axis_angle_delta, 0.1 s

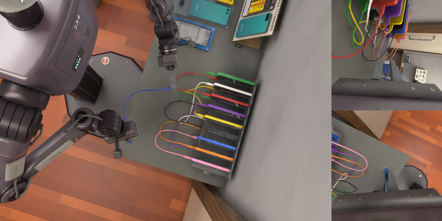R 285 -196 126, 25 -15 -96, -83 -54 -13, 7. L 381 47 130, 41 -82 -39, 11 -38 92, 16. Base. Camera 428 -171 1334, -4 10 -99, 95 31 0

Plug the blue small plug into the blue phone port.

right position: 3.9 1.8 0.9; rotation: 0.05 -0.62 0.79 14.6; gripper: 0.0
left position: 2.1 -2.3 1.5; rotation: 0.38 0.25 -0.89 13.8; gripper: 0.0
base: 0.0 0.0 0.0
